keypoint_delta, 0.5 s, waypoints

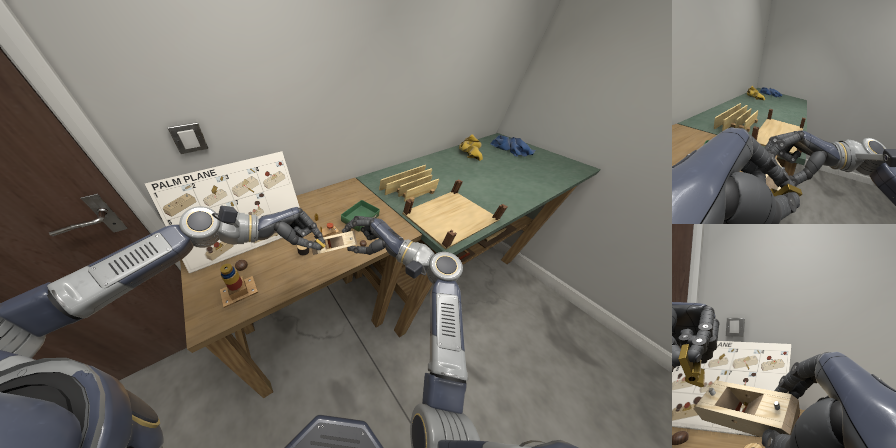R 39 446 414, -83 52 21, -22 -65 73, 32, tips 17 25 124, 24 72 125, 7 72 125, -10 43 56, -22 41 51. L -42 383 346, 78 56 -28, -49 25 -84, 0, tips 16 -39 124, 16 -54 126, 6 -45 62, -10 -43 56, -22 -42 51. Base. Head 6 43. Camera 626, 0 68 73, 100 0 0

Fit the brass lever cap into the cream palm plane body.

R454500498494486510498501483t502536485i497481495m499483494r500500500l501500501 L501515501512491518507494521t502487496i502512495m500500500r500501500l501500500 B500500500 E500500
